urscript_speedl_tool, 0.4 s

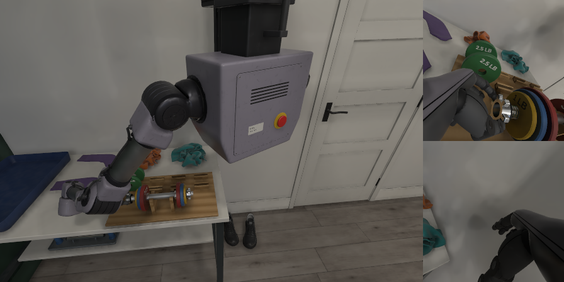R 107 358 1139, -6 97 22, -59 -21 78, 96, tips 15 -12 123, 26 105 124, 5 106 125, -16 106 122, -40 102 103. L -415 705 670, 90 44 7, 18 -21 -96, 20, tips 14 -22 124, 22 -69 125, 5 -45 63, -12 -43 56, -28 -40 51. Base. Camera 1590, -1 51 86, 100 2 0

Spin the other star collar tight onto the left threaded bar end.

speedl(in_tool([0.000, 0.000, 0.000, 0.00, 0.00, 0.00]), a=5) # right
rq_move(0) # right
set_thumb([0.000, 0.000, 0.000]) # right
set_index([0.000, 0.000, 0.000]) # right
set_middle([0.000, 0.000, 0.000]) # right
set_ring([0.000, 0.000, 0.000]) # right
set_little([0.000, 0.000, 0.000]) # right
speedl(in_tool([0.009, 0.016, 0.001, -0.03, 0.09, -0.12]), a=5) # left
rq_move(199) # left
set_thumb([-0.009, 0.050, 0.010]) # left
set_index([0.005, -0.051, 0.015]) # left
set_middle([0.000, 0.000, 0.000]) # left
set_ring([0.000, 0.000, 0.000]) # left
set_little([0.000, 0.000, 0.000]) # left
set_base([0.000, 0.001, 0.000])
